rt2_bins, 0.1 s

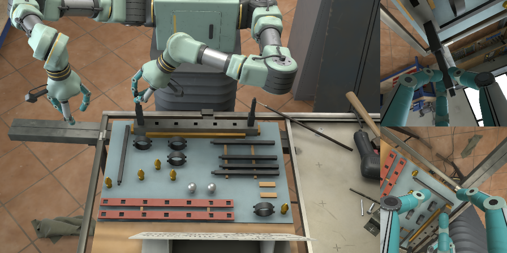R 484 -339 276, 0 0 -100, -99 -17 0, 46, tips 0 -31 147, 27 16 147, -26 15 147. L 337 -179 198, 5 -60 -80, 99 11 -2, 5, tips 0 16 146, 7 -6 143, -2 -6 145. Base. Camera 1276 20 1186, -64 -2 -77, -4 100 0

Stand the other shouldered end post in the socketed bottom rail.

0 128 128 128 128 128 128 172 128 128 128 128 128 128 128 128 128 128 129 126 127 127 128 211 128 128 128 128 128 128 128 128 128 128 128 128
